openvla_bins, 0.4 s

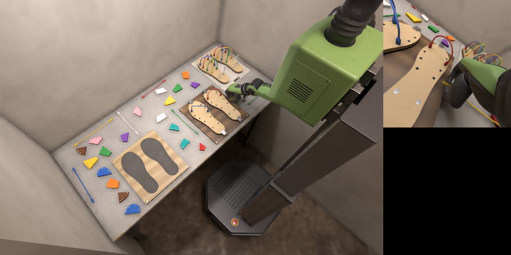R 225 -158 1345, -2 49 87, -66 -66 36, 0, tips 18 35 106, 19 56 107, 6 44 64, -10 43 57. Base. Camera 1105, 1 -49 -87

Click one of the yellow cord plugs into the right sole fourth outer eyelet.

128 129 130 128 128 128 0 128 126 129 127 130 129 128 128 128 128 128 128 128 128 128
